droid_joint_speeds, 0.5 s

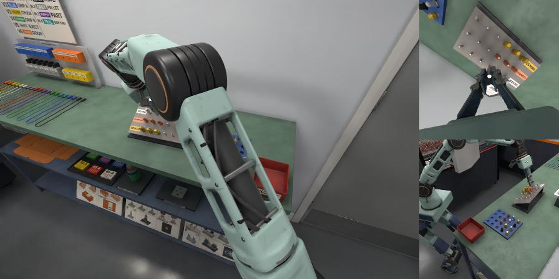R joints -27 40 2 65 -30 59 13, 691 229 148, 46 -21 -86, -36 84 -40, 13. Torso joints 298. Base. Camera 3 122 562, 74 -11 -66, -15 -99 0

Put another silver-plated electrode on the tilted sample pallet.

[0.03, 0.08, -0.01, -0.02, 0.00, -0.07, 0.00, 1.00, 0.000, 0.000, 0.000, 0.000]
